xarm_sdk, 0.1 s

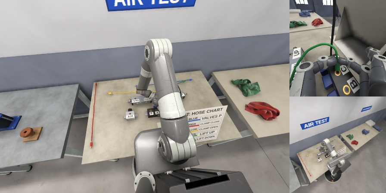R 358 -131 91, -48 -79 -38, -86 52 0, 1, tips 0 -15 158, 30 94 177, 0 10 161, -30 94 177. Base. Camera 8 145 849, 54 -9 -84, -16 -99 0
arm.set_servo_cartesian([357.7, -130.6, 91.5, -179.3, -67.7, -121.8])
arm.set_gripper_position(5)
arm.move_thumb(0.0, -14.6, 157.9)
arm.move_index(30.3, 94.2, 176.9)
arm.move_middle(0.0, 9.7, 160.5)
arm.move_ring(-30.3, 94.2, 176.6)
base.move(0.0, 0.0, 0.0)

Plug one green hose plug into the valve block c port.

arm.set_servo_cartesian([360.1, -125.8, 89.3, -179.5, -67.6, -121.6])
arm.set_gripper_position(0)
arm.move_thumb(0.0, -5.0, 152.4)
arm.move_index(30.3, 94.2, 175.9)
arm.move_middle(0.0, -5.9, 151.0)
arm.move_ring(-30.3, 93.6, 176.8)
base.move(0.1, 0.0, 0.0)
